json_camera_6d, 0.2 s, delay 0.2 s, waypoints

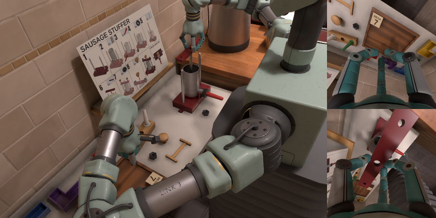R 138 -280 1180, 8 70 71, 81 37 -46, 25, tips 0 -35 146, 10 10 142, -7 11 142. L -107 154 832, 3 64 77, 36 71 -61, 17, tips 0 17 146, 14 -9 146, -14 -8 146. Base. Camera 921, -10 -73 -68
{"right": {"position": [0.138, -0.280, 1.180], "rotation": [0.585, -0.608, 0.536, 0.806, 0.368, -0.463], "gripper": 0.025, "thumb": [0.000, -0.035, 0.146], "index": [0.010, 0.010, 0.142], "middle": [-0.007, 0.011, 0.142]}, "left": {"position": [-0.107, 0.154, 0.832], "rotation": [0.934, -0.290, 0.207, 0.355, 0.712, -0.606], "gripper": 0.017, "thumb": [0.000, 0.017, 0.146], "index": [0.014, -0.009, 0.146], "middle": [-0.014, -0.008, 0.146]}, "base": [0.000, 0.000, 0.000]}

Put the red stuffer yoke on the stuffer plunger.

{"right": {"position": [0.138, -0.281, 1.186], "rotation": [0.578, -0.607, 0.546, 0.812, 0.359, -0.460], "gripper": 0.011, "thumb": [0.000, -0.001, 0.130], "index": [0.014, -0.010, 0.137], "middle": [-0.011, -0.012, 0.136]}, "left": {"position": [-0.108, 0.155, 0.831], "rotation": [0.934, -0.288, 0.210, 0.356, 0.721, -0.594], "gripper": 0.016, "thumb": [0.000, 0.016, 0.147], "index": [0.014, -0.008, 0.146], "middle": [-0.014, -0.008, 0.147]}, "base": [0.000, 0.000, 0.000]}
